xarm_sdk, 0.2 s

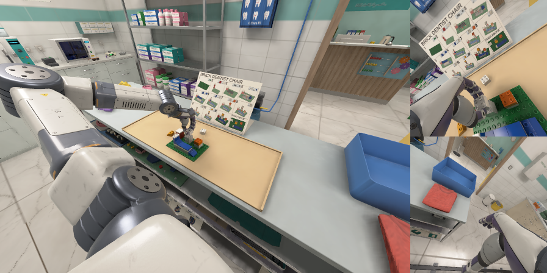R 350 -486 308, 0 0 -100, 100 0 0, 96, tips 15 -12 123, 21 106 124, 4 106 125, -13 107 122, -28 104 102. L 397 573 89, 0 -1 -100, -92 -39 0, 25, tips 15 -28 124, 25 -68 125, 7 -68 125, -11 -42 56, -22 -42 51. Base. Head 52 39. Camera 103 67 518, 48 61 -63, 78 -62 0
right.set_servo_cartesian([350.5, -486.0, 307.6, 179.9, -0.1, 90.0])
right.set_gripper_position(850)
right.move_thumb(14.9, -12.0, 123.1)
right.move_index(21.1, 105.6, 124.2)
right.move_middle(3.9, 106.3, 125.3)
right.move_ring(-12.6, 106.7, 121.6)
right.move_little(-28.1, 104.4, 102.2)
left.set_servo_cartesian([396.6, 572.6, 89.4, 179.9, -0.4, -67.1])
left.set_gripper_position(224)
left.move_thumb(15.1, -27.7, 123.8)
left.move_index(24.7, -67.8, 125.2)
left.move_middle(7.0, -68.3, 125.0)
left.move_ring(-10.5, -42.3, 56.0)
left.move_little(-22.0, -42.2, 50.6)
base.move(0.0, 0.0, 0.0)
head.move(51.6, 39.1)

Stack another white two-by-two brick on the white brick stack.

right.set_servo_cartesian([350.9, -485.8, 307.5, 180.0, -0.1, 90.0])
left.set_servo_cartesian([392.2, 573.0, 87.9, 180.2, -0.8, -72.9])
left.set_gripper_position(92)
left.move_thumb(18.2, -59.9, 110.0)
left.move_index(21.8, -49.0, 119.2)
left.move_middle(5.5, -51.8, 118.2)
left.move_ring(-10.8, -42.5, 55.8)
left.move_little(-21.5, -41.7, 50.8)
base.move(0.0, -0.1, 0.0)
